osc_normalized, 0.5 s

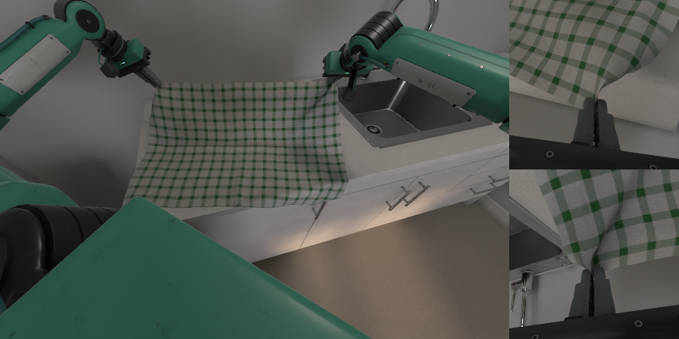R 759 132 1097, 60 36 -71, -51 86 0, 3. L 492 609 1082, 49 -12 -86, -41 84 -35, 3. Camera 121 41 1384, 55 32 -77, 50 -87 0

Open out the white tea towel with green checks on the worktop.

[0.398, 0.232, -0.448, 0.093, -0.166, -0.005, 0.94, 0.410, 0.227, -0.469, 0.224, 0.173, 0.050, 0.94]
